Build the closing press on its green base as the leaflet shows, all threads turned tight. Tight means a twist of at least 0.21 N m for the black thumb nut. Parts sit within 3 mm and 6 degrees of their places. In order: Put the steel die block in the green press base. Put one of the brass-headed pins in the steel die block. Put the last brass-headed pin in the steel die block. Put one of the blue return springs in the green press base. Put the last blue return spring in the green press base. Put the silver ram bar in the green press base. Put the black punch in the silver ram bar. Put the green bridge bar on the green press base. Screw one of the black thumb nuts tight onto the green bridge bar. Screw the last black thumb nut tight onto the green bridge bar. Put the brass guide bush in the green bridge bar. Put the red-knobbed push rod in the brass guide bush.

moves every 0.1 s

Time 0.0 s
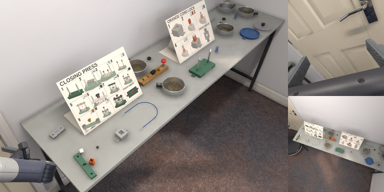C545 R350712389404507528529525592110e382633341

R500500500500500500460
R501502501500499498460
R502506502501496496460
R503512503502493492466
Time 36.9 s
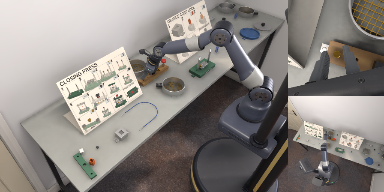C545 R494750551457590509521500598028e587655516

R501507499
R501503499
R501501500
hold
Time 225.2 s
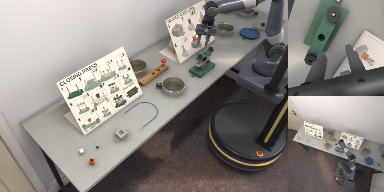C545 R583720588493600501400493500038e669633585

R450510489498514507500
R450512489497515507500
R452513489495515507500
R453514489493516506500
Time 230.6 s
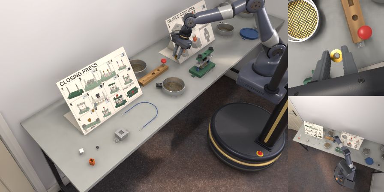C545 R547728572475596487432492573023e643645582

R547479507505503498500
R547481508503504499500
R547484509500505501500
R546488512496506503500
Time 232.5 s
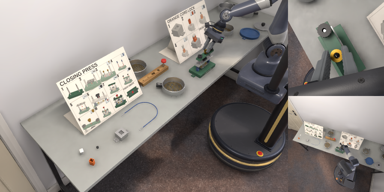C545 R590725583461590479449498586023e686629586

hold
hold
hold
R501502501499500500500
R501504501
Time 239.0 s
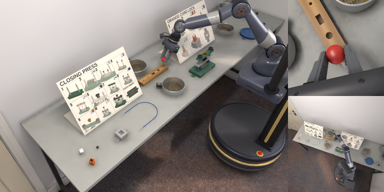C545 R527742583462590478450500587032e629658589

R506460500
R514455501
R523455501
R534462501
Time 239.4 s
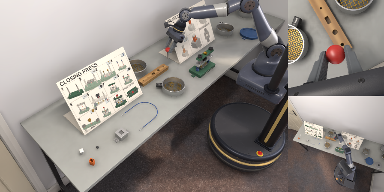C545 R534723583462590478450500587032e637650589

R542472501
R548478501
R550483501
R550485501
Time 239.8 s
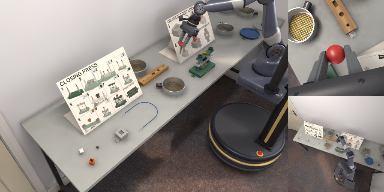C545 R555714583462590478450500587032e656638588

R551486501
R551486501
R550486501500499500500
R550489502
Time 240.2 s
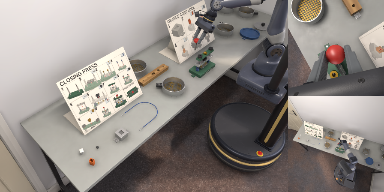C545 R577708583461590478449499586032e677630586

R549493502
R541500501
R525508501
R511511501
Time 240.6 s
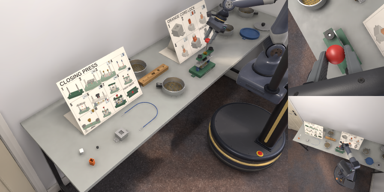C545 R591709583462590478449499586032e693629585

R504508501
R502504500
hold
hold
R500499501
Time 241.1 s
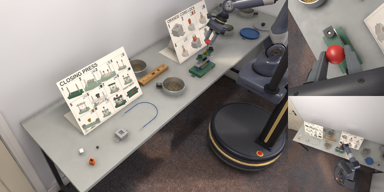C545 R591711583462590478449500586032e693629585

hold
R500501501
R500504501
R500505501
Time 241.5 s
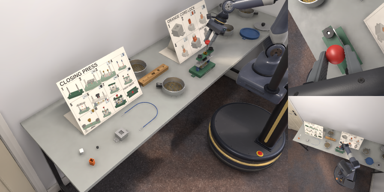C545 R591712583462590478449500586032e692629585

R500505500
R501505500
R501504500
R501503501
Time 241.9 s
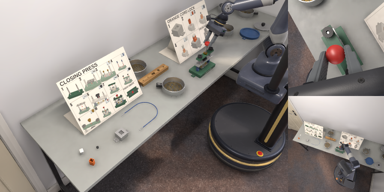C545 R591714583462590478449499586032e691629585

hold
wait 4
R500500500
hold
R500500501
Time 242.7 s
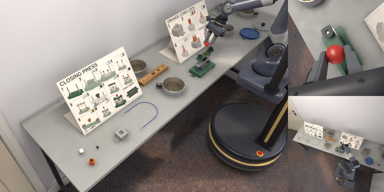C545 R591715583462590478449499586032e691629585

hold
hold
R501506500
R501514500
R501518500
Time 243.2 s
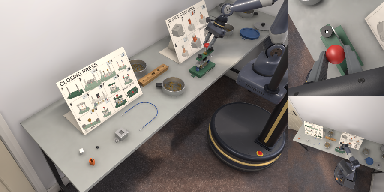C545 R591718583462590478449500586032e689629585

R501516501
R501512501
R500507500
R501503500
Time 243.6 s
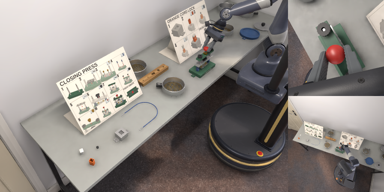C545 R591724583462590478449500586032e686629586

hold
hold
hold
R500500501500500500510
R500500501500500500509
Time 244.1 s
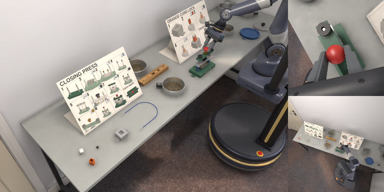C545 R591724583462590478449500586033e686629586

hold
R501499500
R501494500499500500528
R501484500
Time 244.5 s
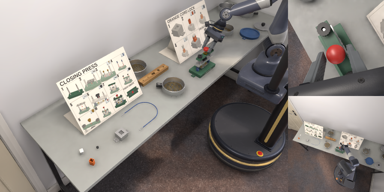C545 R591723583462590478449500586043e687629586

R502472499500500500500
R505461496
R511457491
R517460485
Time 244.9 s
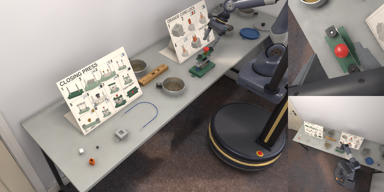C545 R593708581462590478449500586069e696628584

R519468484
R515477487
R509486492
R505493496
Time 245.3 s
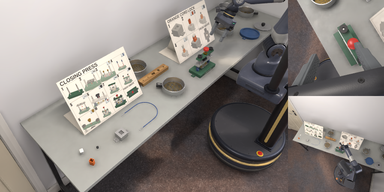C545 R599697575462590478449500586069e705629584

R503497499
R501499500
hold
hold
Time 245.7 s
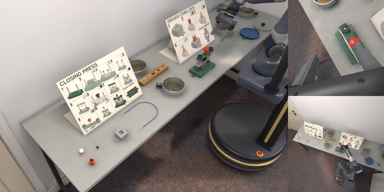C545 R600697575462590478449500586069e706629584

hold
hold
hold
hold
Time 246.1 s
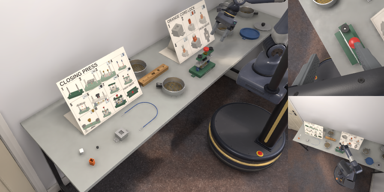C545 R600697575462590478449500586069e706629584

hold
hold
hold
hold
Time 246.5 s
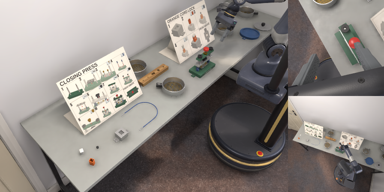C545 R600697575462590478449500586069e706629584

done
